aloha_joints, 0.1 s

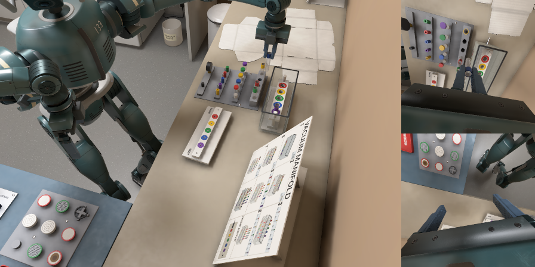R joints -22 130 46 131 -51 78 -167, 300 -208 308, 0 -1 -100, -74 68 -1, 110. L joints 82 68 -72 76 85 -100 -63, 476 493 205, -1 0 -100, 94 35 -1, 15. Torso joints 359. Base. Camera 908 -399 992, -41 46 -79, 78 62 -4
[1.440, 1.192, -1.257, 1.331, 1.482, -1.752, -1.093, 0.14, -0.376, 2.277, 0.798, 2.290, -0.889, 1.368, -2.913, 1.00, 0.359, 0.000, 0.000, 0.000]

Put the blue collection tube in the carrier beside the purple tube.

[1.469, 1.044, -1.277, 1.219, 1.448, -1.751, -1.061, 0.10, -0.377, 2.277, 0.796, 2.291, -0.891, 1.366, -2.913, 1.00, 0.360, 0.000, 0.000, 0.000]
